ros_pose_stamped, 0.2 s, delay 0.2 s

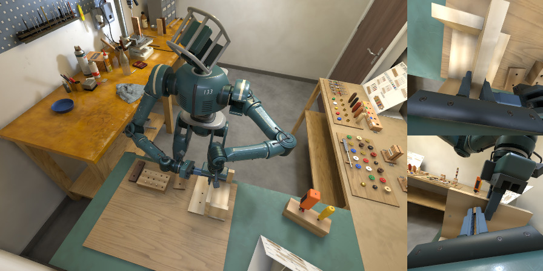R 400 145 149, -3 100 1, 86 2 50, 6. L 434 185 141, 1 0 -100, 3 -100 0, 18. Base. Camera 904 226 978, -66 -14 -74, -27 96 5
right_pose: {position: {x: 0.3998, y: 0.1450, z: 0.1487}, orientation: {x: -0.342, y: -0.616, z: -0.610, w: 0.362}}
right_gripper: {position: 0.0062}
left_pose: {position: {x: 0.4342, y: 0.1849, z: 0.1411}, orientation: {x: 1.000, y: 0.013, z: 0.007, w: 0.000}}
left_gripper: {position: 0.0178}
base: {forward: 0.0000, left: 0.0000, turn_left: 0.000}

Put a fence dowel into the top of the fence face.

right_pose: {position: {x: 0.4002, y: 0.1571, z: 0.1489}, orientation: {x: -0.343, y: -0.616, z: -0.610, w: 0.361}}
right_gripper: {position: 0.0002}
left_pose: {position: {x: 0.4343, y: 0.1850, z: 0.1375}, orientation: {x: 1.000, y: 0.014, z: 0.007, w: -0.002}}
left_gripper: {position: 0.0004}
base: {forward: 0.0000, left: 0.0001, turn_left: 0.000}
